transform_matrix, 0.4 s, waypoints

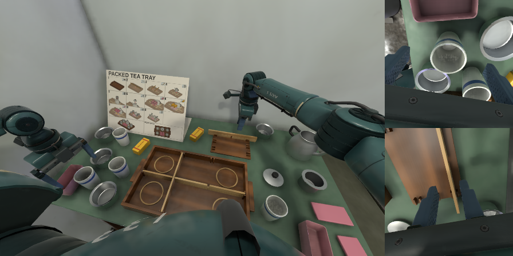R 619 -80 100, 0 1 -100, 100 1 0, 32. L 256 453 107, -1 -7 -100, 99 -16 0, 109. Base. Camera 109 19 526, 71 17 -69, 24 -97 0
right matrix: -0.009 1.000 -0.002 0.619 1.000 0.009 0.006 -0.080 0.006 -0.002 -1.000 0.100; gripper: 0.032
left matrix: 0.164 0.987 -0.007 0.256 0.984 -0.164 -0.066 0.453 -0.067 0.004 -0.998 0.107; gripper: 0.109
base: 0.000 0.000 0.000

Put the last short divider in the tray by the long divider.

right matrix: -0.012 1.000 0.000 0.619 1.000 0.012 0.006 -0.081 0.006 0.000 -1.000 0.100
left matrix: -0.140 0.990 -0.002 0.242 0.990 0.140 -0.002 0.522 -0.001 -0.002 -1.000 0.092
